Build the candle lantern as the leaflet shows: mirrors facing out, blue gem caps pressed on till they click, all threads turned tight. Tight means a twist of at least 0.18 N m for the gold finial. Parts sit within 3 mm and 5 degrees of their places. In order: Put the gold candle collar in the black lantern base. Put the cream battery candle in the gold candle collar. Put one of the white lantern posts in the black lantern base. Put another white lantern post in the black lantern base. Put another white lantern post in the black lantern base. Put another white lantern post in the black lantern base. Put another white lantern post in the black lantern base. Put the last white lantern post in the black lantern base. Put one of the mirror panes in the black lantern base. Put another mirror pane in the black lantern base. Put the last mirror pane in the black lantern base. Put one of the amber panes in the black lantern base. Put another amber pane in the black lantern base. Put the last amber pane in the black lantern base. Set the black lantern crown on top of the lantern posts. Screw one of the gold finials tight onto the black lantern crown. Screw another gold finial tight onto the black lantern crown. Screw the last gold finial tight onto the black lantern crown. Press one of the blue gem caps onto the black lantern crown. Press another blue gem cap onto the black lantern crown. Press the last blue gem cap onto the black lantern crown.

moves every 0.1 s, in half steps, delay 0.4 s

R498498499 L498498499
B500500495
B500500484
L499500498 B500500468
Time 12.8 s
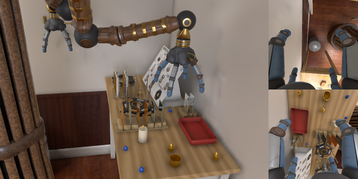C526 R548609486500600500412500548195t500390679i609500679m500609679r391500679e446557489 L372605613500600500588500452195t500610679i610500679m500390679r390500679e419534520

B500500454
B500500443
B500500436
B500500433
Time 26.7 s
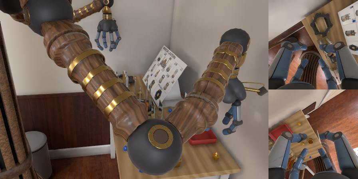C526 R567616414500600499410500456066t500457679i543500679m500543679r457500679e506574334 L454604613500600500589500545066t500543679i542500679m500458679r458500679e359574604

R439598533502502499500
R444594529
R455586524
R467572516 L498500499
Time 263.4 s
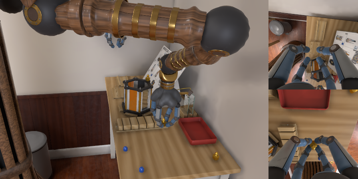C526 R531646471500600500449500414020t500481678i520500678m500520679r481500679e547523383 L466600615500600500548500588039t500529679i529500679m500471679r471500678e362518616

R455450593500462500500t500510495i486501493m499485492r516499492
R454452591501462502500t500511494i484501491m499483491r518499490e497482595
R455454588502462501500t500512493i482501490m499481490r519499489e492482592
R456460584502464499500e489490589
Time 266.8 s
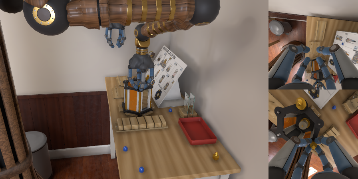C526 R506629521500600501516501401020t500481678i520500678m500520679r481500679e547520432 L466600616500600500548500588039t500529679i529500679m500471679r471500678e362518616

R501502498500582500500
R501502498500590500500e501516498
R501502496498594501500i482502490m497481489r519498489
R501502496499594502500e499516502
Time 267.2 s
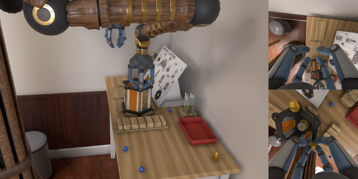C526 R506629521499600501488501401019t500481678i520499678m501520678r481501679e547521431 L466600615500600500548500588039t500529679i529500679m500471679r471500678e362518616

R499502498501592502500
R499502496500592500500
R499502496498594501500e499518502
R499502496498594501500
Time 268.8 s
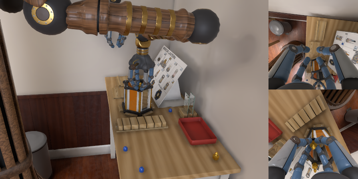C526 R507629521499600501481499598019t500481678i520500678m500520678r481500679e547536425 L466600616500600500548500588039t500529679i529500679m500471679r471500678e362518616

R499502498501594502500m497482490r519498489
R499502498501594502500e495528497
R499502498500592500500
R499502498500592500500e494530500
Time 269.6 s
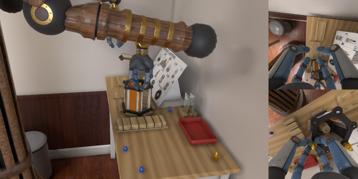C526 R507629520500600501595500532019t500481678i520499678m500520678r481500679e546546423 L466600616500600500548500588039t500529679i529500679m500471679r471500678e362518616

R499502498499596502500
R499502498500582500500e491532498
R499502498500544500500
hold
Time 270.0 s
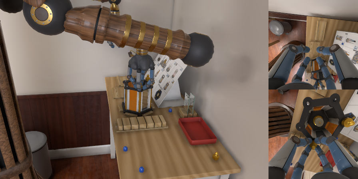C526 R506630521500600501592501461019t500481678i520500678m500520678r481499679e544554423 L466600616500600500548500588039t500529679i529500679m500471679r471500678e362518616

hold
Rt500510495i485502492m498485492r516499491
R499502498502498499500t500504498i494501497m499493497r507500497
R499502498502492499500t500499500i501500500m500501500r499500500
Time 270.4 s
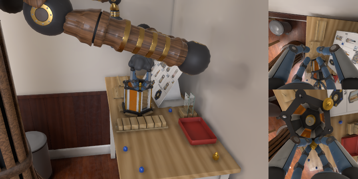C526 R506630521499600501564501423019t500481678i520500678m500520678r481500679e543558422 L466600616500600500548500588039t500529679i529500679m500471679r471500678e362518616

R499502498500486500500t500499500
R499500498499472498500t500498500i502500500m500501500r499500500
R499498498499454498500t500498500i502500500m500502500r498500500e505478509
R501496498500432500500t500495500i504499500m501504500r495500500
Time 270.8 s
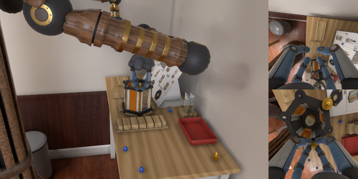C526 R506630521499600501566501425021t500480678i521500678m500521679r480500679e543558422 L466600616500600500548500588039t500529679i529500679m500471679r471500678e362518616

R501496496500414500500t500495500i505500500m501505499r493501499e509464508
R501496496499408498500i503500500m501504500
R499494498499406498500m500502500r497501499
R498496499500406500500r499500500e505472509
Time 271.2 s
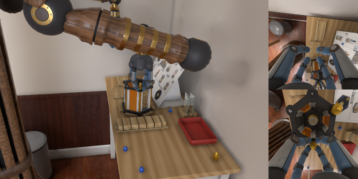C526 R507629521500600500588500453027t500477678i524500678m499524679r477499679e544553423 L466600616500600500548500588039t500529679i529500679m500471679r471500678e362517616

R499498498500408500500r501500500
R501498498501408502500e504472507
R501500496501406502500i501500500
R501498496500406500500e502476508
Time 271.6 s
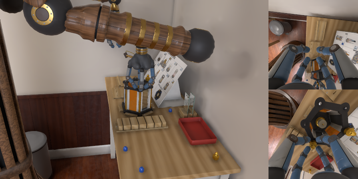C526 R507629521501600500597499523034t500473678i527500678m500527679r472500678e546546425 L466600616500600500548500588039t500529679i529500679m500471679r471500678e362518616

R499498496500406500500
R499498498500406500500e502476508
R499500498500406500500
R499498498500406500500e501478510
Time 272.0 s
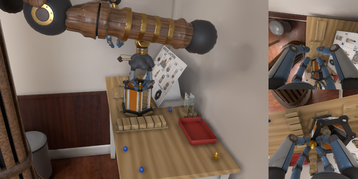C526 R507629521500600500557500582034t500473678i527500678m500527679r473500678e547540426 L466600616500600500548500588039t500529679i529500679m500471679r471500678e362517616

R499498496500408500500
R499498498500408500500e500482508
R499498498500406500500
R499498496500406500500e499484511
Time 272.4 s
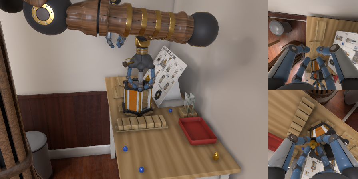C526 R507629521500600500487500599034t500473678i527500678m500527679r473500678e547534427 L466600616500600500548500588039t500529679i529500679m500471679r471500678e362518616

R499498496500406500500
R501498498500406500500e500484506
R501498498500408500500
R499498498500408500500e500486506
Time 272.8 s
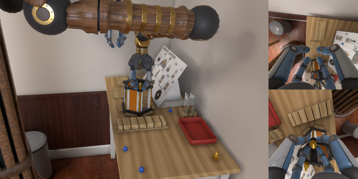C526 R507629521500600500424500565034t500473678i527500678m500527679r473500678e547530429 L466600616500600500548500588039t500529679i529500679m500471679r471500678e362518616

R499500496500406500500
R499500496500406500500e498490509
R499500496500406500500
R499498498500406500500e500484506
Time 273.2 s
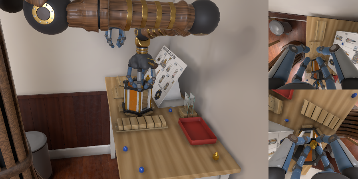C526 R507629521500600500400500498034t500473678i527500678m500527679r473500678e547526430 L466600616500600500548500588039t500529679i529500679m500471679r471500678e362517616

R499496498501406502500
R499498498500408500500e500492506
R501500496502408499500
R501498496500406500500e498490507
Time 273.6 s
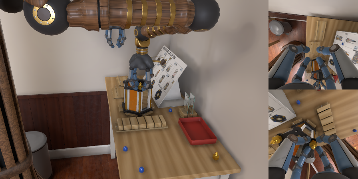C526 R507629521500600499427500431034t500473678i527500678m500527679r473500678e547523431 L466600616500600500548500588039t500529679i529500679m500471679r471500678e362517616

R499498496500416500500
R499498498500452500500
R499498498500486500500
hold
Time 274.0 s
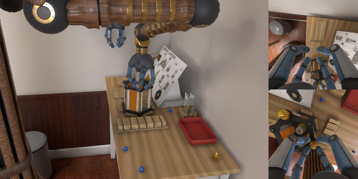C526 R507629521500600499491499400034t500473678i527500678m500527679r473500678e547521432 L466600616500600500548500588039t500529679i529500679m500471679r471500678e362518616

hold
R499498496501504502500t500503500i498500500m500497500r502500500
R499498496501510502500t500504500i496500500m500496500r504500500e500502500
R501500498500526500500t500504500m500496500
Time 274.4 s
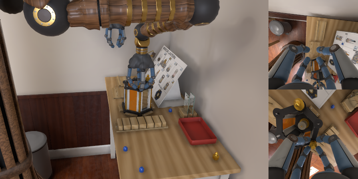C526 R507629521501600499513499401034t500473678i527500678m500527679r473500678e546520433 L466600616500600500548500588039t500529679i529500679m500471679r471500678e362518616

R499500498499544498500t500504500i496500500m500495500r504500500
R499500498502566499500t500504500i496500500m500495500r504500500e500512500
R499500498502584499500t500504500i496500500m500495500r504500500
R499500496500590500500t500504500i496500500m500500499r504500500e500512500
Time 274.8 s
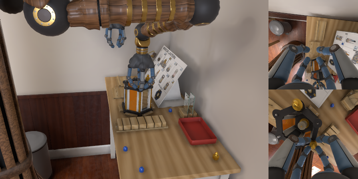C526 R507629521500600499503499400028t500477679i525500678m500524679r476500678e546520432 L466600616500600500548500588039t500529679i529500679m500471679r471500678e362518616

R499500496500592500500t500501500i499500500m499498499r501500500
R499500496500592500500t500505497i493500496m499491496r507500496e500514500
R499500496500590500500t500510494i486500492m499483492r514500492
R499500496500590500500t500514492i481501489m499479489r519500489
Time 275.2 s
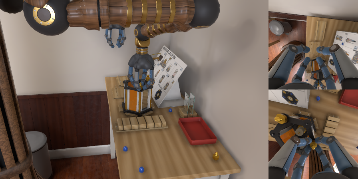C526 R507629521500600500446500416022t500480679i521500679m501522680r479500679e547522431 L466600616500600500548500588039t500529679i529500679m500471679r471500678e362518616

R499500498500590500500i483501490m500481489r518500490e501518496
R499500498500590500500
R499500498500592500500e499518498
R499498498500592500500
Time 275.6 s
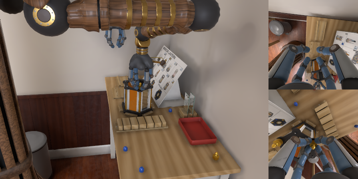C526 R507629521500600500404500472020t500481679i520500678m500520679r480500678e547526430 L466600616500600500548500588039t500529679i529500679m500471679r471500678e362518616

R499498498500590500500e499518498
R499498498500590500500
R499498498500592500500e499516498
R499498498500592500500
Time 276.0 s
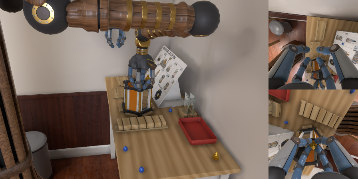C526 R507629521499600500409500541019t500481678i520500678m501520678r480500678e547529429 L466600615500600500548500588039t500529679i529500679m500471679r471500678e362517616

R499498498500590500500
R499498498500590500500e499520496
R499498498500590500500
R499498498500592500500e498522499
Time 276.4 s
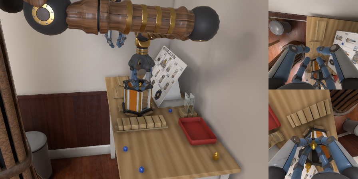C526 R507629521500600500458500591019t500481678i520500678m501520678r480500678e547533428 L466600616500600500548500588039t500529679i529500679m500471679r471500678e362518616

R499498498500594500500
R499498498502594499500e496526499
R499498498502594499500
R499498498500594500500e496526499
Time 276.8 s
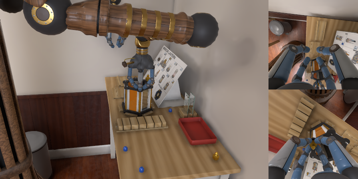C526 R507629521500600500527500596019t500481678i520500678m501520678r480500678e547538426 L466600616500600500548500588039t500529679i529500679m500471679r471500678e362518616

R499498498500594500500
R499498498500596500500e494532495
R501498498500596500500
R499498498499594498500e494528500
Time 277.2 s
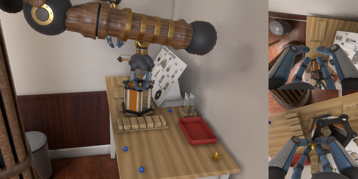C526 R507629521500600500585500553019t500481678i520500678m500520678r480500678e546543425 L466600615500600500548500588039t500529679i529500679m500471679r471500678e362518616

R499498498501594498500
R499498498502594499500e493530496
R501498498500594500500
R501498498500570500500i484499491m501482490
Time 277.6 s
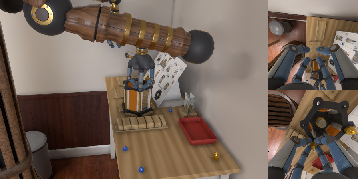C526 R507629521500600499598500482019t500481678i520500678m500520678r480500678e545550424 L466600616500600500548500588039t500529679i529500679m500471679r471500678e362518616

R499498498500530500500
hold
hold
Rt500509495i489500494m501487494r512500494
